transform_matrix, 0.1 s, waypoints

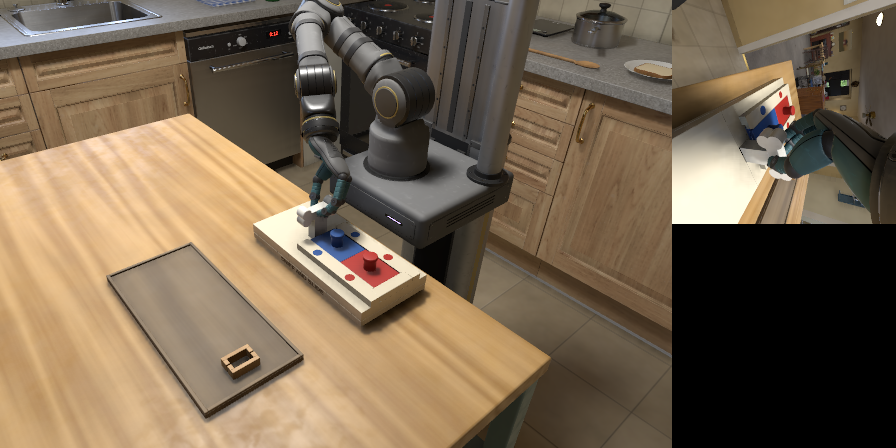R 379 126 87, 51 4 -86, -6 100 2, 13, tips 13 27 104, 18 52 105, 3 52 105. Base. Camera 846 709 565, -54 -63 -56, -77 64 2
matrix: -0.855 -0.058 0.515 0.379 -0.042 0.998 0.044 0.126 -0.516 0.016 -0.856 0.087; gripper: 0.013; thumb: 0.013 0.027 0.104; index: 0.018 0.052 0.105; middle: 0.003 0.052 0.105
base: 0.000 0.000 0.000

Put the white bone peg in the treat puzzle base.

matrix: -0.855 -0.058 0.515 0.380 -0.041 0.998 0.044 0.125 -0.516 0.016 -0.856 0.076; gripper: 0.000; thumb: 0.014 0.040 0.100; index: 0.018 0.044 0.102; middle: 0.003 0.046 0.103
